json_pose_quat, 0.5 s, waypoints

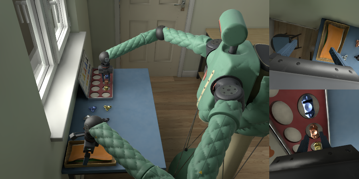R 856 -360 53, 0 0 -100, -98 -22 0, 37. L 748 475 213, 26 5 -96, 20 -98 0, 110. Base. Camera 427 1175 1217, 10 -77 -63, -99 -14 2
{"right": {"position": [0.856, -0.360, 0.053], "rotation": [0.000, -0.780, 0.626, -0.001], "gripper": 0.037}, "left": {"position": [0.748, 0.475, 0.213], "rotation": [0.012, -0.986, -0.098, -0.132], "gripper": 0.110}, "base": [0.000, 0.000, 0.000]}

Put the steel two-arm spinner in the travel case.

{"right": {"position": [0.855, -0.308, 0.077], "rotation": [0.003, -0.848, 0.529, -0.010]}, "left": {"position": [0.748, 0.475, 0.212]}}
